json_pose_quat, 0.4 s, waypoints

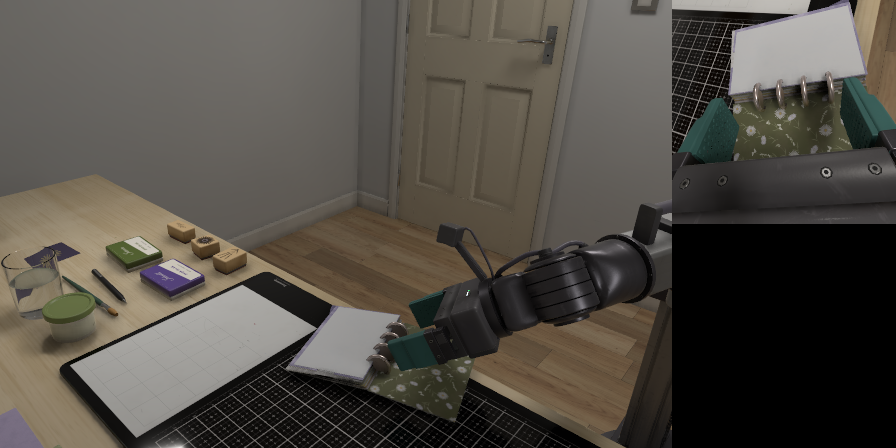R 605 -311 62, 36 -77 -52, -92 -38 -8, 94. Base. Camera 1078 3 468, -66 -63 -42, -69 72 1
{"arm": {"position": [0.605, -0.311, 0.062], "rotation": [0.244, 0.714, -0.501, 0.424], "gripper": 0.094}, "base": [0.000, 0.000, 0.000]}

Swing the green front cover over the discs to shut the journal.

{"arm": {"position": [0.596, -0.279, 0.070], "rotation": [0.041, 0.690, -0.515, 0.506]}}
